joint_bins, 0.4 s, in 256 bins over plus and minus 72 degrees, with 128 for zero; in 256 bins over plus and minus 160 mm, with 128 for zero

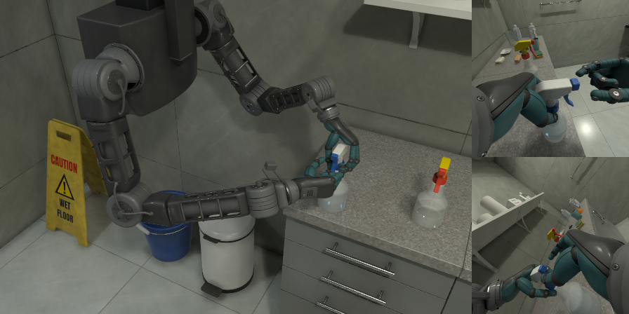R joints 10 13 -16 100 -97 37 -153, 565 -17 1040, 1 100 0, 100 -1 0, 22, tips 15 21 125, 15 72 126, 6 43 74, -10 41 66. L joints 24 14 -25 109 21 -81 48, 565 58 979, 0 -45 -89, -99 -10 5, 22, tips 15 -29 124, 22 -65 125, 3 -68 125, -12 -61 122. Torso joints 388. Base. Camera 793 -972 1759, -38 71 -59, 88 47 -1

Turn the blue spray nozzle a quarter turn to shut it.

129 128 122 129 120 121 135 31 128 137 127 128 121 127 129 128 127 128 128 127 128 128 128 128 128 128 128 21 128 128 128 128 128 128 128 128 128 128 128 128 128 128 128 128
